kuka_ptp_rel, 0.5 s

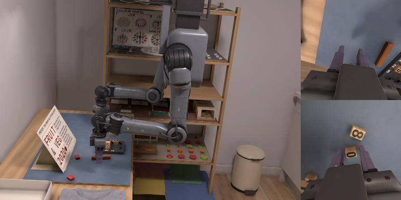R joints 9 1 18 82 -62 -92 -85, 449 -292 43, 0 0 -100, 78 63 0, 42. L joints -9 0 -1 109 -4 -100 20, 376 232 87, 0 0 -100, 27 -96 0, 34. Torso joints 641. Base. Camera 158 1669 920, -1 -94 -33, -100 -2 8

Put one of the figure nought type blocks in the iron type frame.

R: PTP_REL {A1 -0.11, A2 1.18, A3 -1.58, A4 -1.08, A5 0.79, A6 1.29, A7 0.60}
